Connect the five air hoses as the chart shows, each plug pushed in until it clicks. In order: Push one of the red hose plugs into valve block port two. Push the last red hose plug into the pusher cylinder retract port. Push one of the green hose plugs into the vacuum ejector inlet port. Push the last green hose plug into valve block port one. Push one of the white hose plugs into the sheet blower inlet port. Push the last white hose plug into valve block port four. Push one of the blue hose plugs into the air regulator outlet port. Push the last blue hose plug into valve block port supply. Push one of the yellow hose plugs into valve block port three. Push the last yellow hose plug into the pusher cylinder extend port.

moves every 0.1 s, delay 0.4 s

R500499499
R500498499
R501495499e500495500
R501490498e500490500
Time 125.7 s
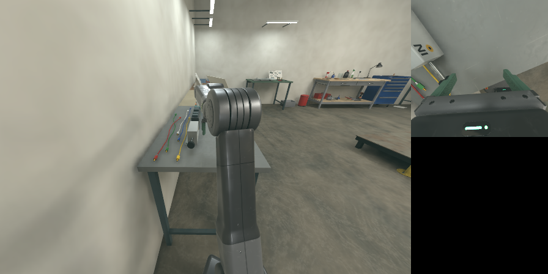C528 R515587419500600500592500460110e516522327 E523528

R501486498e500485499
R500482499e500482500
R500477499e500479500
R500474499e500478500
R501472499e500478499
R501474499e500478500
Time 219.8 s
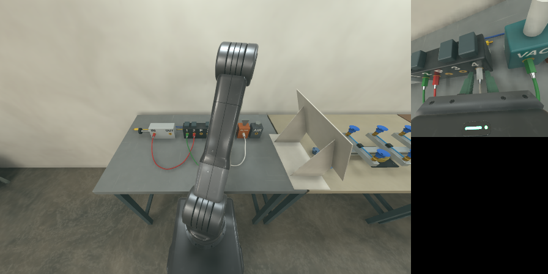C544 R520661422479572567596527500026e523529352 E500545

R535461533499502500500
R538464528498507499500
R541468522496513498500
R545480517493520497500
R547494514491526497500
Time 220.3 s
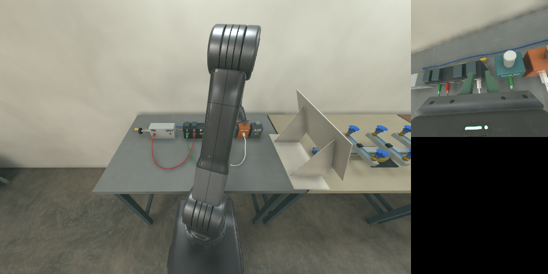C544 R530638429479572566596528500026e518520339 E500545

R547508515491529497500
R545517516491529498500
R543524515491529499500
R542526514491529500500
R540528513490529501500
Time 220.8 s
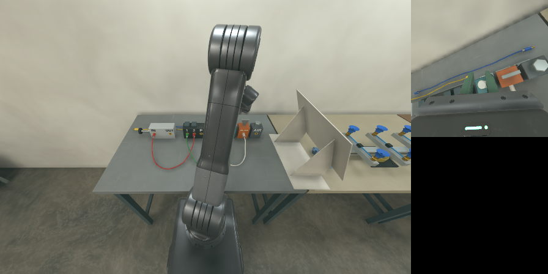C544 R553626440499579561593523472026e518521341 E500545

R539528513490529502500
R539528513491529503500
R538527512492528504500
R535526512493526505500
R531524511494525506500
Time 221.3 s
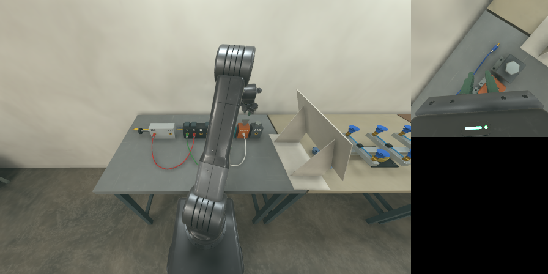C544 R576637448526588539566514426026e523534358 E500545

R527521509495522505500
R522519508496518505500
R516517507498512503500
R511514504499507502500
R505507502
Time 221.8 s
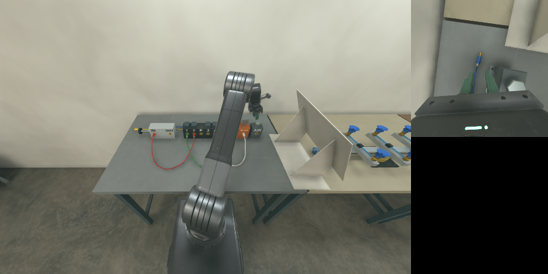C545 R596652455530595510521504402026e534559377 E500545

R501502500500501500500
hold
hold
hold
hold
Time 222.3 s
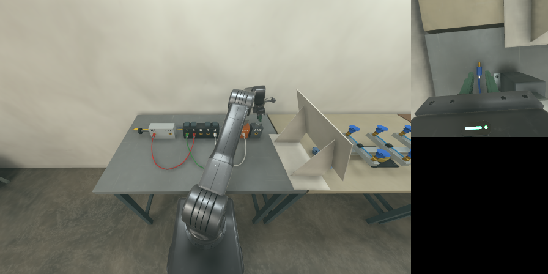C545 R604660458526597500500500400026e541577384 E500545

hold
R498498499
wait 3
R499511500500503500500
R499523500500506500500
R499530500500506500500
